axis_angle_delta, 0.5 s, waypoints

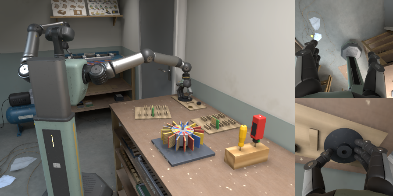R 413 -809 32, 1 -1 -100, 67 75 0, 55, tips 0 -37 145, 23 36 146, 0 35 147, -23 36 147. L 606 235 277, 1 0 -100, 0 -100 0, 126, tips 0 76 145, 23 -74 147, 0 -74 147, -23 -74 147. Base. Camera -1366 -728 678, 93 11 -35, 12 -99 -1

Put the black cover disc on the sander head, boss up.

right position: 0.0 0.0 -0.1; rotation: -0.82 0.57 -0.03 0.2; gripper: 1.8; thumb: 0.0 1.7 -0.1; index: 0.0 -1.5 0.0; middle: 0.0 -1.6 0.0; ring: 0.0 -1.6 0.0
left position: 0.0 0.0 0.0
base: 0.0 0.0 0.0
